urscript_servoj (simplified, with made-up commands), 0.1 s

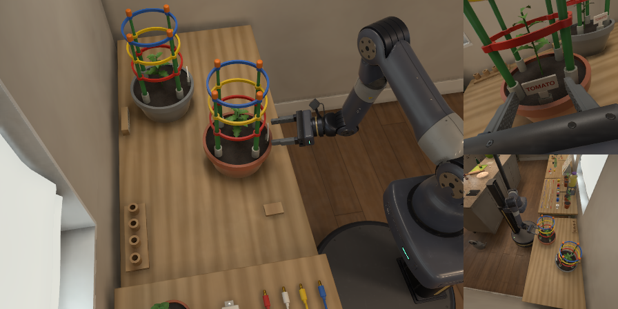R joints 70 74 97 120 71 8, 397 -390 152, 95 -21 -25, -22 -98 0, 74. Torso joints 582. Base. Camera 667 379 1213, -9 -55 -83, -98 18 -1
servoj([1.2197, 1.2967, 1.6892, 2.1011, 1.2398, 0.1382])
rq_move(84)
set_torso([0.582])
set_base([0.000, 0.000, 0.0000])

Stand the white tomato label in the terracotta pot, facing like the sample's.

servoj([1.3089, 1.2439, 1.7747, 2.0198, 1.2659, 0.1145])
set_base([0.000, 0.000, 0.0001])
